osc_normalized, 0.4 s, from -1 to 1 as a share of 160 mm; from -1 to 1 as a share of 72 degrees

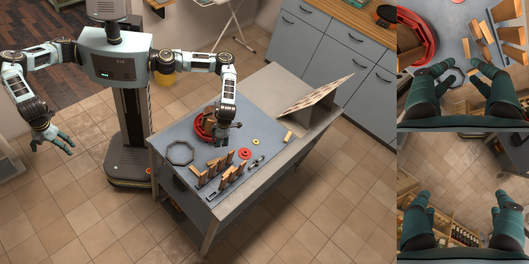R 554 -133 341, 0 0 -100, 0 100 0, 112, tips 19 -66 131, 19 66 131, -19 66 131, -19 -66 131. L 351 521 204, -2 -1 -100, 97 25 -2, 26, tips 19 21 131, 19 -21 131, -19 -21 131, -19 21 131. Base. Camera 1123 371 1285, -60 4 -80, -6 99 9

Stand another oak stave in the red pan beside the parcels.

[-0.003, -0.002, 0.002, 0.000, 0.000, 0.000, -1.00, 0.000, 0.000, 0.000, 0.000, 0.000, 0.000, 0.000, 0.000, 0.000, 0.000, 0.000, 0.000, 0.602, 0.171, -0.039, -0.005, -0.003, 0.275, 0.53, 0.000, 0.000, 0.000, 0.000, 0.000, 0.000, 0.000, 0.000, 0.000, 0.000, 0.000, 0.000, 0.000, 0.000, 0.000]
